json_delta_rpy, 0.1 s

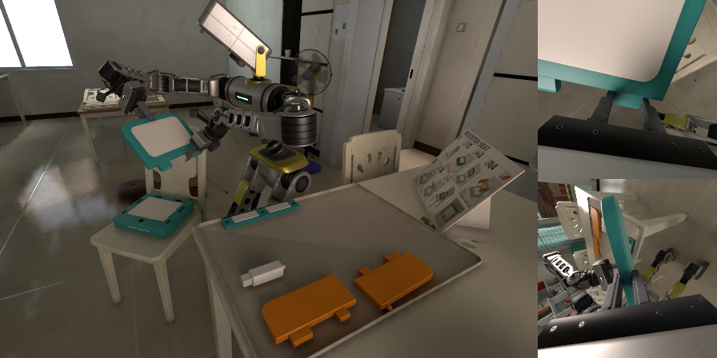R 450 -63 1080, -28 67 -68, 26 -63 -73, 18. L 341 29 965, 27 -65 -71, -92 -38 0, 43. Base. Camera 697 913 1335, -55 -70 -46, -79 61 2

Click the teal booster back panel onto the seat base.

{"right": {"grip": 0.00}, "left": {"position": {"x": 0.4, "y": -0.3, "z": -0.4}, "rotation": {"roll": 0.2, "pitch": 0.2, "yaw": 0.0}, "grip": 0.59}}
